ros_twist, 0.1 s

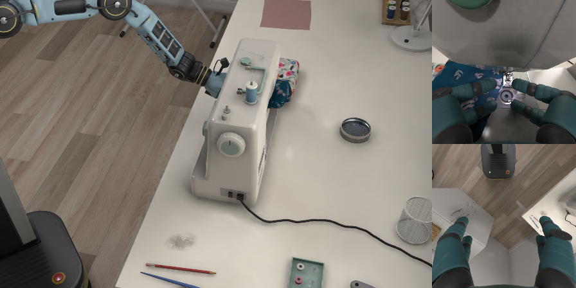R 406 71 525, 0 0 -100, 0 100 0, 112, tips 19 -66 131, 19 66 131, -19 66 131, -19 -66 131. L 269 821 100, 66 62 -41, 71 -70 8, 19, tips 19 18 109, 19 -17 109, -19 -18 108, -19 18 109. Camera 1254 137 1073, -62 36 -70, 52 86 -2

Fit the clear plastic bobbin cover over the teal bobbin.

right_twist: {linear: {x: 0.000, y: 0.000, z: 0.000}, angular: {x: 0.00, y: 0.00, z: 0.00}}
right_gripper: {position: 0.112}
right_thumb: {thumb_x: 0.000, thumb_y: 0.000, thumb_z: 0.000}
right_index: {index_x: 0.000, index_y: 0.000, index_z: 0.000}
right_middle: {middle_x: 0.000, middle_y: 0.000, middle_z: 0.000}
right_ring: {ring_x: 0.000, ring_y: 0.000, ring_z: 0.000}
left_twist: {linear: {x: 0.035, y: -0.018, z: 0.014}, angular: {x: 0.20, y: 0.04, z: 0.20}}
left_gripper: {position: 0.019}
left_thumb: {thumb_x: 0.000, thumb_y: 0.000, thumb_z: 0.000}
left_index: {index_x: 0.000, index_y: 0.000, index_z: 0.000}
left_middle: {middle_x: 0.000, middle_y: 0.000, middle_z: 0.000}
left_ring: {ring_x: 0.000, ring_y: 0.000, ring_z: 0.000}
